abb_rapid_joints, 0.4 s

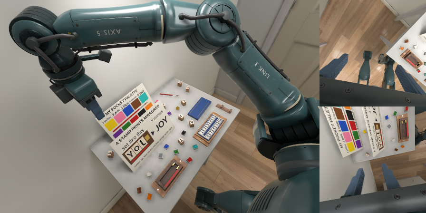R joints 131 15 -128 55 -44 96 -35, 553 -160 321, 0 0 -100, -90 44 1, 42. L joints 117 39 -92 107 -65 98 -110, 394 134 252, 0 0 -100, 0 -100 0, 110. Torso joints 320. Base. Camera 291 24 623, 23 -59 -77, -96 -26 -8
T_ROB_R: MoveAbsJ [131.3,14.6,-128.0,54.9,-43.9,95.6,-35.2], vmax, fine, tool0;
T_ROB_R: g_MoveTo 41.6;
T_ROB_L: MoveAbsJ [117.4,38.5,-92.2,107.5,-65.0,97.6,-109.8], vmax, fine, tool0;
T_ROB_L: g_MoveTo 110.0;
Set_torso [320.1];
Set_base [0.0,0.0,0.0];

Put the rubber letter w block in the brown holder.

T_ROB_R: MoveAbsJ [121.0,13.9,-125.4,52.8,-50.4,89.0,-11.8], vmax, fine, tool0;
T_ROB_L: MoveAbsJ [117.3,38.6,-92.2,107.5,-65.1,97.6,-109.8], vmax, fine, tool0;
Set_base [-0.2,0.3,0.0];
